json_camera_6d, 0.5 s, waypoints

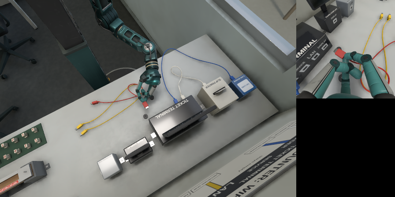R -21 10 784, -29 90 31, -59 -43 68, 15, tips 0 29 107, 4 2 147, -12 7 156. Base. Camera 798, -5 -37 -93
{"arm": {"position": [-0.021, 0.010, 0.784], "rotation": [-0.749, -0.017, -0.662, -0.593, -0.427, 0.682], "gripper": 0.015, "thumb": [0.000, 0.029, 0.107], "index": [0.004, 0.002, 0.147], "middle": [-0.012, 0.007, 0.156]}, "base": [0.000, 0.000, 0.000]}

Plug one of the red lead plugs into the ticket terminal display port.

{"arm": {"position": [-0.008, 0.024, 0.791], "rotation": [-0.744, -0.005, -0.668, -0.606, -0.415, 0.678], "gripper": 0.000, "thumb": [0.000, 0.029, 0.107], "index": [-0.007, -0.004, 0.139], "middle": [0.001, -0.001, 0.149]}, "base": [0.000, 0.000, 0.000]}
